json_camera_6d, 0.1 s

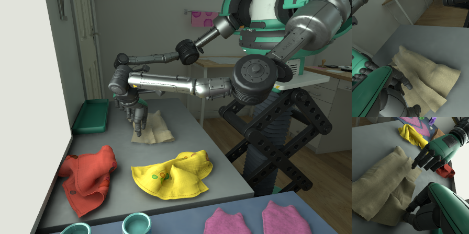R -191 -12 883, -2 92 39, 26 39 -89, 0, tips 15 40 125, 16 53 126, 6 45 62, -10 43 56, -22 42 51. L -119 43 738, -2 92 39, -13 38 -92, 22, tips 15 -21 124, 15 -72 125, 6 -43 74, -10 -40 66, -22 -39 60. Base. Camera 1089, 2 -92 -39
{"right": {"position": [-0.191, -0.012, 0.883], "rotation": [0.966, -0.085, 0.243, 0.256, 0.386, -0.886], "gripper": 0.000, "thumb": [0.015, 0.040, 0.125], "index": [0.016, 0.053, 0.126], "middle": [0.006, 0.045, 0.062], "ring": [-0.010, 0.043, 0.056], "little": [-0.022, 0.042, 0.051]}, "left": {"position": [-0.119, 0.043, 0.738], "rotation": [0.992, 0.068, -0.109, -0.127, 0.381, -0.916], "gripper": 0.022, "thumb": [0.015, -0.021, 0.124], "index": [0.015, -0.072, 0.125], "middle": [0.006, -0.043, 0.074], "ring": [-0.010, -0.040, 0.066], "little": [-0.022, -0.039, 0.060]}, "base": [0.000, 0.000, 0.000]}

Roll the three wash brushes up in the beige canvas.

{"right": {"position": [-0.191, -0.012, 0.883], "rotation": [0.966, -0.085, 0.243, 0.257, 0.386, -0.886], "gripper": 0.000, "thumb": [0.016, 0.057, 0.118], "index": [0.020, 0.035, 0.119], "middle": [0.006, 0.045, 0.063], "ring": [-0.011, 0.042, 0.056], "little": [-0.022, 0.042, 0.051]}, "left": {"position": [-0.128, 0.046, 0.740], "rotation": [0.999, 0.037, -0.037, -0.049, 0.385, -0.922], "gripper": 0.021, "thumb": [0.015, -0.021, 0.124], "index": [0.015, -0.073, 0.125], "middle": [0.006, -0.043, 0.073], "ring": [-0.010, -0.040, 0.066], "little": [-0.021, -0.039, 0.060]}, "base": [0.000, 0.000, 0.000]}
